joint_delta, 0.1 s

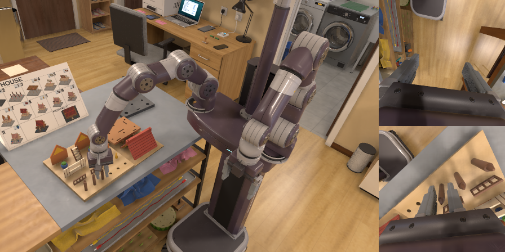R joints 15 48 39 60 1 33 99, 501 -306 48, 0 1 -100, 91 -41 0, 26. L joints 4 -5 12 133 1 39 -4, 302 204 298, 0 -1 -100, 0 100 -1, 94. Torso joints 835. Base. Camera 904 459 1013, -60 -49 -63, -70 71 11

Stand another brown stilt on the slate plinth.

R500497502502500496501500 B500500500
